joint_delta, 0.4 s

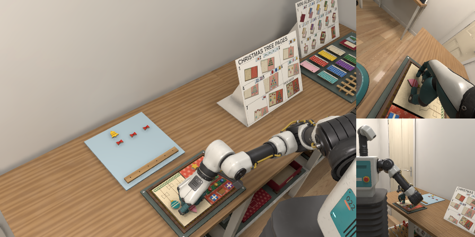R joints -25 40 131 41 -60 -9, 318 -270 24, 0 0 -100, 84 55 0, 18, tips 16 24 107, 17 69 109, 6 45 63, -10 43 56, -22 41 51. Torso joints 365. Base. Camera 529 268 1008, -16 -69 -71, -99 14 9

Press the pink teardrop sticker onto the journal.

R553423478484437452498t501502500i500500500m500499510r500497507l501498506 B500500500
